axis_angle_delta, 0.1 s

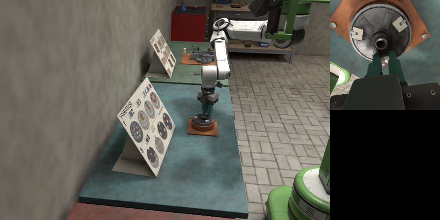R 667 48 70, -4 -8 -100, 86 -50 0, 17. Base. Camera 689 1459 799, 13 -88 -46, -99 -15 1

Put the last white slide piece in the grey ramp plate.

position: 0.1 -0.2 -0.3; rotation: 0.82 -0.41 0.39 5.1; gripper: 0.0
base: 0.0 0.0 0.0
